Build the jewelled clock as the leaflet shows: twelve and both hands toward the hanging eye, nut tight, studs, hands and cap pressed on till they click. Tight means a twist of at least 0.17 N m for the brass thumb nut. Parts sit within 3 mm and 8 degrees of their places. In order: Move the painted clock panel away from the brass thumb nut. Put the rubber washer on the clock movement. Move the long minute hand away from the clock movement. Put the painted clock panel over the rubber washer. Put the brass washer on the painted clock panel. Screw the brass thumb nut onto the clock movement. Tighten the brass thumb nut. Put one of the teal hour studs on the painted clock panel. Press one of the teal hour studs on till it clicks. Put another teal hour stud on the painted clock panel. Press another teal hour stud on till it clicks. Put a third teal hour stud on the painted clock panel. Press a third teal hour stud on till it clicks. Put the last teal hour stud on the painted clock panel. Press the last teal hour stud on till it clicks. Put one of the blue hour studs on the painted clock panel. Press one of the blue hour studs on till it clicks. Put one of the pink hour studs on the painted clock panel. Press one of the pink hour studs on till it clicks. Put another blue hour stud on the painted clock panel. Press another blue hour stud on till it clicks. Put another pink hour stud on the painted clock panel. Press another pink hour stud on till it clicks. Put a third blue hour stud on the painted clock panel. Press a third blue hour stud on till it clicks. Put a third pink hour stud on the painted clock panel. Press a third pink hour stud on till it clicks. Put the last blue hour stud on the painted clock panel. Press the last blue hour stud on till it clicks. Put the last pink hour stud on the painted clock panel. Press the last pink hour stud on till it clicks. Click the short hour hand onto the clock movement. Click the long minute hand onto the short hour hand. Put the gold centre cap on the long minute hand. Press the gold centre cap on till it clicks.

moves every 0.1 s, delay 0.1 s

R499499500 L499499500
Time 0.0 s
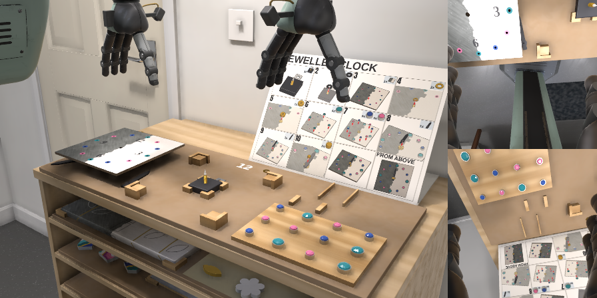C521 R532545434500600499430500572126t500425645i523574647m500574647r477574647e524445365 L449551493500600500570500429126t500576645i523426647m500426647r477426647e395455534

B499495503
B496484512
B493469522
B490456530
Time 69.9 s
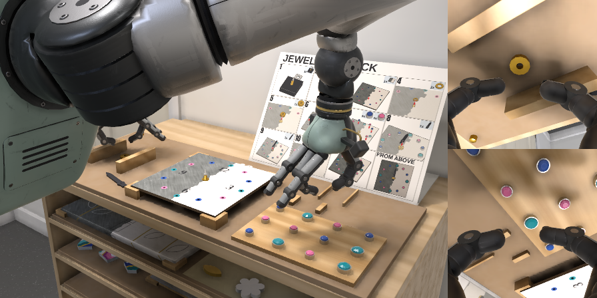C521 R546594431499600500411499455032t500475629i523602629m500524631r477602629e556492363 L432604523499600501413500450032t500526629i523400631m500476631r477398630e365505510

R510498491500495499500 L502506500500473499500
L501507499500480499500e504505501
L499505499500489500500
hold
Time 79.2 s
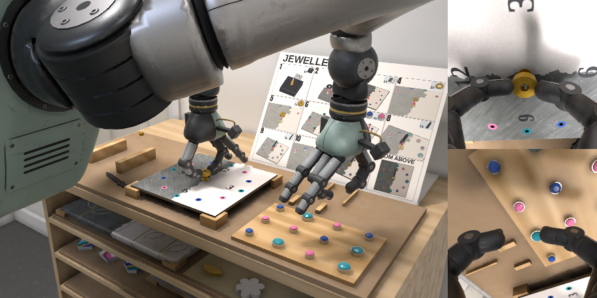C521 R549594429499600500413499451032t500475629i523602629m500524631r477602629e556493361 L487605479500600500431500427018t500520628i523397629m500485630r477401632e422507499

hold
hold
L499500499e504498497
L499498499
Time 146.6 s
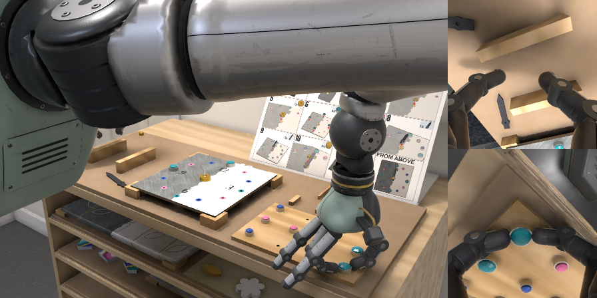C521 R545612399500600499402500480019t500479628i523599632m500516630r477602630e557510333 L424594522500600500587500549033t500526645i523399631m500475647r477398629e358494506

R499497499t500508496i500494504m500488493r500494505
R499492499t500509496i500494504m500487494r500494505
R499485500i500493505r500494505
R496480502i500493504r500493505
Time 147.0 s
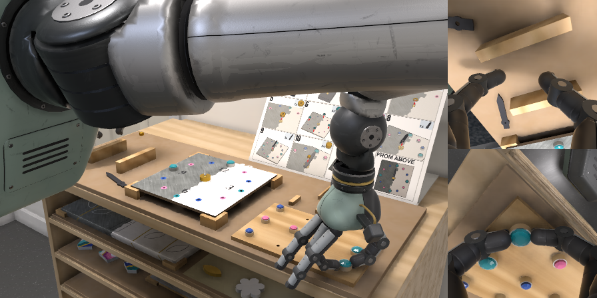C521 R545609399500600499402500480016t500481628i523592637m500515630r477594636e557509332 L424594522500600500587500549033t500526645i523399631m500475647r477398629e358494506

R486483510t500508497i500493504r500493504
R474488521i500493504r500493504
R463494530i500493504m500487493r500493504
R455497536i500493503r500493504
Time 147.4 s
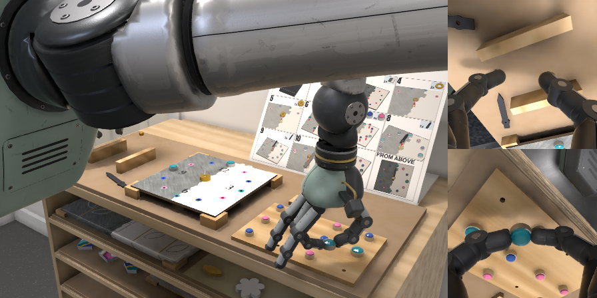C521 R535604407500600499402500480016t500481628i523583643m500515630r477586641e558505344 L424594522500600500587500549033t500526645i523399631m500475647r477398629e358494506

R452499538r500493504
R451499538e496489568
R453499536e490491566
R452499537e485494566
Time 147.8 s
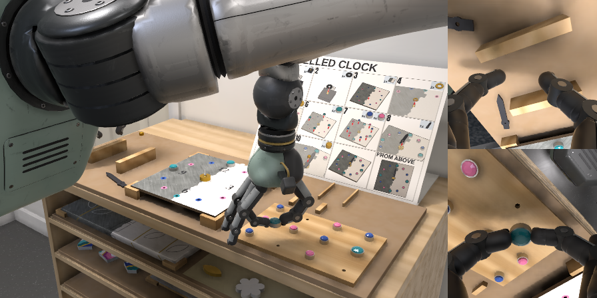C521 R514603424500600499402500480016t500481628i523578644m500515630r477579645e556500373 L424594522500600500587500549033t500526645i523399631m500475647r477398629e358494506

R453500537e480498563
R452499538e475499561
R453499538e471501557
R453499537e468502553
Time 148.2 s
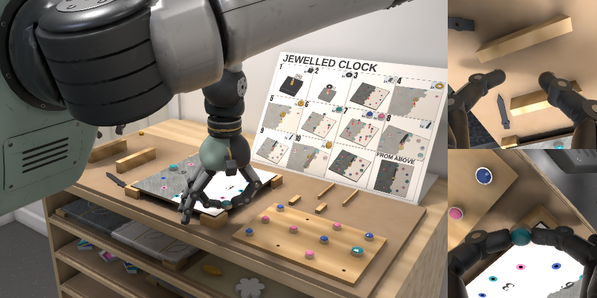C521 R493604441500600499402500480016t500481628i523578644m500515630r477579645e545499400 L424594522500600500587500549033t500526645i523399631m500475647r477398629e358494506

R456499534e467503546
R461500531e469504538
R469501524
R477502517
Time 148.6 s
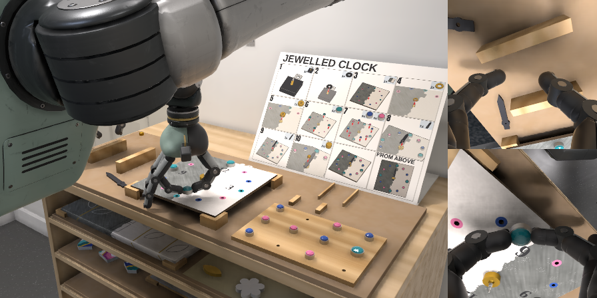C521 R478604453500600499402500480016t500481628i523578644m500515630r477579645e534500415 L424594522500600500587500549033t500526645i523399631m500475647r477398629e358494506

R489501508
R497500502
hold
hold
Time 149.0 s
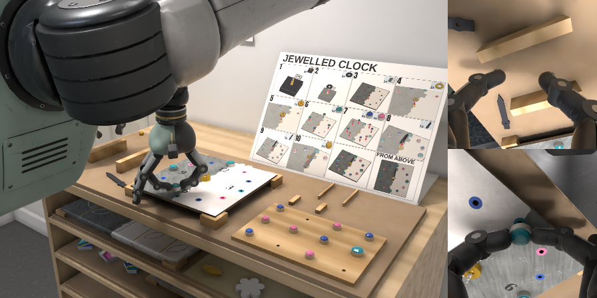C521 R473604457500600499402500480016t500481628i523578644m500515630r477579645e529501420 L424594522500600500587500549033t500526645i523399631m500475647r477398629e358494506

hold
hold
R501499498
hold
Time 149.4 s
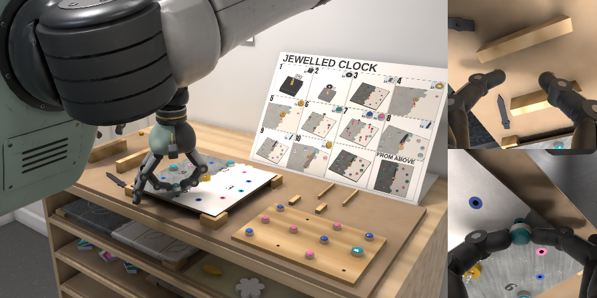C521 R473604457500600499402500480016t500481628i523578644m500515630r477579645e529501420 L424594522500600500587500549033t500526645i523399631m500475647r477398629e358494506

R501500498
hold
hold
hold
R500503498500499500500
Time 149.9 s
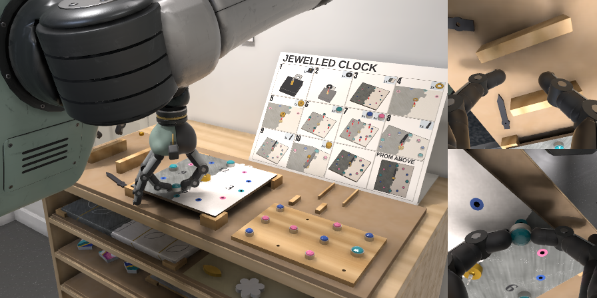C521 R473605456500600499402500480016t500481628i523578644m500515630r477579645e529501420 L424594522500600500587500549033t500526645i523399631m500475647r477398629e358494506

R500506498
R500507498
R500506498
R500503499
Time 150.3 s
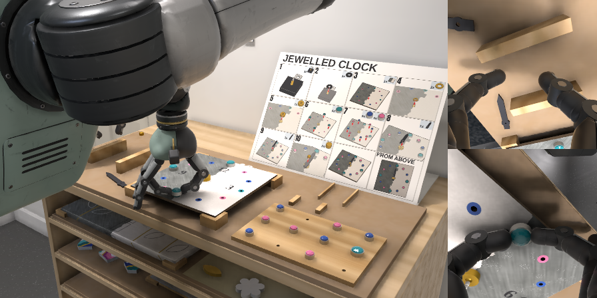C521 R473608456500600499402500479016t500481628i523578644m500515630r477579645e529503421 L424594522500600500587500549033t500526645i523399631m500475647r477398629e358494506

hold
hold
Rt500506498i500499501m500489495
Rt500502499i500499500m500496498
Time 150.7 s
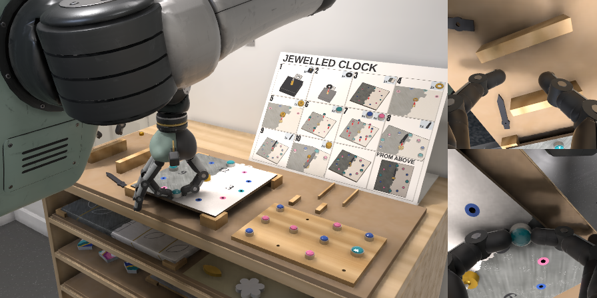C521 R473608456500600499402500479016t500481628i523578645m500515630r477579645e529503421 L424594522500600500587500549033t500526645i523399631m500475647r477398629e358494506

Rt500499500i500500499m500500501
Ri500501500m500501500
Rt500499500i500501500
R500499498500501500500m500501499
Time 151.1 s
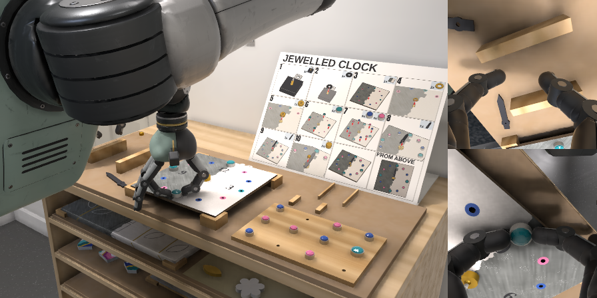C521 R473608456500600499402500479019t500479628i523579644m500517631r477579645e529503421 L424594522500600500587500549033t500526645i523399631m500475647r477398629e358494506

R500493498t500497500i500501499m500503500r500502499
R499487498500499501500t500494500i500509496m500507499r500509495
R493488498t500495500i500513493m500506500r500514492
R487494496t500498500i500514492m500503500r500516489
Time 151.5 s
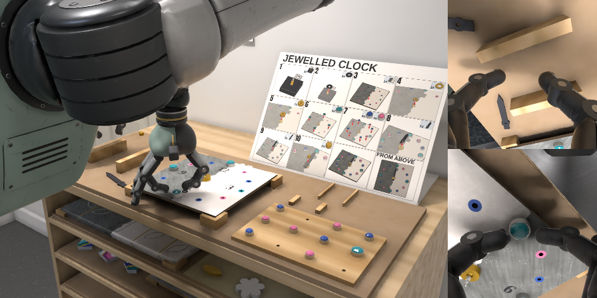C521 R472604456499600499402499479029t500475628i523586641m500522630r477587641e529501420 L424594522500600500587500549033t500526645i523399631m500475647r477398629e358494506

R487500496i500513491r500512491
R492504497i500511492r500510492
R497507498t500501501i500508494
R500508499r500504497
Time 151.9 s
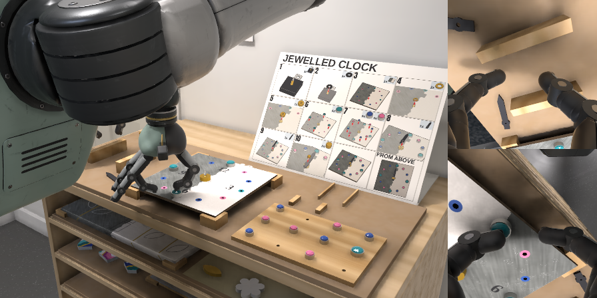C521 R468605455499600499402499479030t500475627i523601631m500523630r477600631e527503422 L424594522500600500587500549033t500526645i523399631m500475647r477398629e358494506

R500510498
R499512498500499500500i500501499r500501499
R498511498
Rt500499505
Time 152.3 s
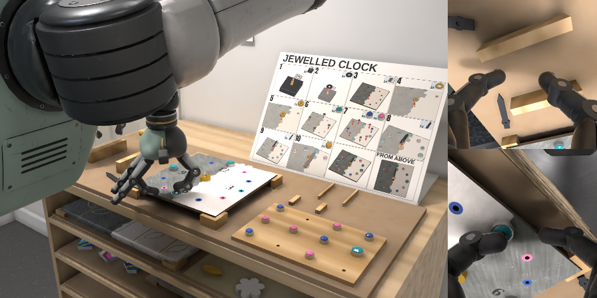C521 R469606455501600500402501478028t500477624i523601630m500523630r477602629e526503423 L424594522500600500587500549033t500526645i523399631m500475647r477398629e358494506

hold
Rt500498507
Rt500498508
R497504498
R498499498t500497509e502498498
